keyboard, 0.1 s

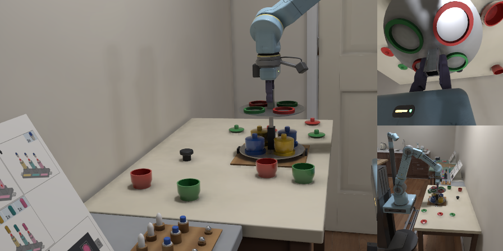R 209 255 1303, 0 100 1, -30 1 -95, 23. Base. Camera 1287, -1 24 97, 100 6 0

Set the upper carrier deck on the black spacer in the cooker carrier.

> f9 x23
